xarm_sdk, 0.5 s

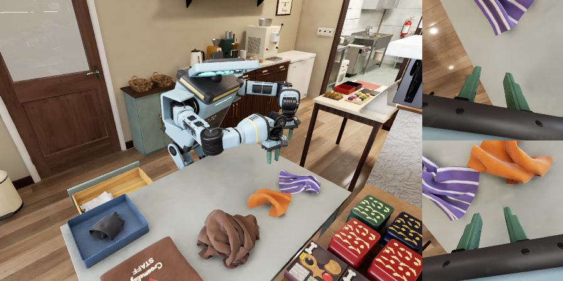R 545 -123 982, 9 -1 -100, -40 -91 -2, 37. L 517 109 980, 9 -4 -100, -74 -68 -4, 38. Base. Camera 864 -1049 1649, -52 68 -51, 80 60 0
right.set_servo_cartesian([545.4, -123.1, 981.5, -178.7, -4.8, -23.9])
right.set_gripper_position(287)
left.set_servo_cartesian([516.7, 109.0, 979.9, -177.8, -5.1, -47.7])
left.set_gripper_position(295)
base.move(0.0, 0.0, 0.0)

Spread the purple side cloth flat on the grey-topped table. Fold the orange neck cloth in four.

right.set_servo_cartesian([576.8, -116.2, 946.6, -178.8, -2.9, -33.9])
right.set_gripper_position(289)
left.set_servo_cartesian([535.7, 87.0, 946.4, -178.4, -2.8, -68.2])
base.move(-0.1, -0.1, 0.0)
